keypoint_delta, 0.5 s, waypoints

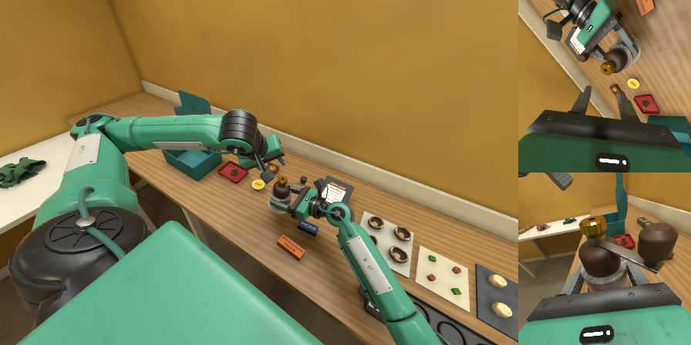R 72 538 432, -79 26 56, 58 0 82, 73. L 42 395 433, 40 82 41, -89 46 -4, 50. Base. Head 37 44. Camera 689, 0 70 71, 100 0 0

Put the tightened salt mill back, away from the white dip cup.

R504473479505498507495498493 L497498497505500501502496506 B500500500
